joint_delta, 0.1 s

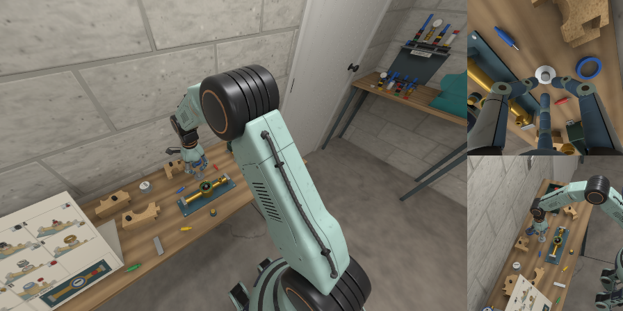R joints -2 31 91 -1 49 63, 526 23 64, 0 0 -100, 49 -87 0, 26, tips 0 -21 146, 18 10 146, -18 10 146. Torso joints 266. Base. Camera 39 164 655, 56 -40 -73, -58 -81 0

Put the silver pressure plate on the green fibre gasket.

R503501510501486497501t500500500i500500500m500500500 B500500500
